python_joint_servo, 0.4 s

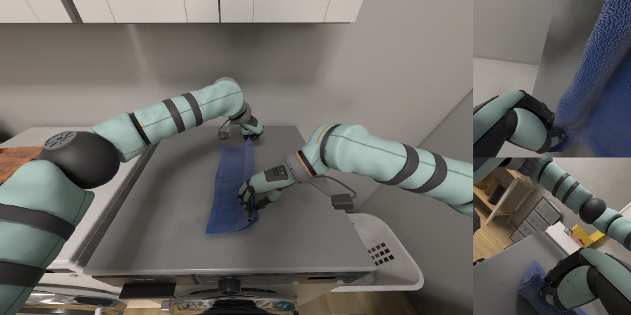R joints 84 65 -51 121 129 -62 -5, 434 -37 159, -7 24 -97, -2 97 24, 3, tips 14 34 103, 17 50 105, 4 51 105. L joints 109 30 -70 61 104 -67 -23, 700 -41 159, 49 18 -85, -8 98 16, 2, tips 14 -34 103, 17 -48 105, 4 -49 104. Torso joints 121. Base. Head 0 24. Camera 246 -1 469, 75 0 -66, 0 -100 0
right.servo_j([1.462, 1.126, -0.890, 2.105, 2.248, -1.085, -0.079])
right.gripper.move(0.003)
right.move_thumb(0.014, 0.034, 0.103)
right.move_index(0.017, 0.050, 0.105)
right.move_middle(0.004, 0.051, 0.105)
left.servo_j([1.907, 0.527, -1.221, 1.073, 1.809, -1.178, -0.397])
left.gripper.move(0.002)
left.move_thumb(0.014, -0.034, 0.103)
left.move_index(0.017, -0.048, 0.105)
left.move_middle(0.004, -0.049, 0.104)
torso.move(0.121)
base.move(0.000, 0.000, 0.000)
head.move(0.000, 0.418)

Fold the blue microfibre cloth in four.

right.servo_j([1.260, 1.206, -0.808, 2.185, 2.185, -0.958, -0.243])
right.gripper.move(0.000)
right.move_thumb(0.014, 0.046, 0.098)
right.move_index(0.017, 0.039, 0.101)
right.move_middle(0.004, 0.046, 0.103)
left.servo_j([1.918, 0.412, -1.258, 0.964, 1.796, -1.212, -0.381])
left.gripper.move(0.000)
left.move_thumb(0.015, -0.046, 0.098)
left.move_index(0.017, -0.040, 0.101)
left.move_middle(0.004, -0.045, 0.103)
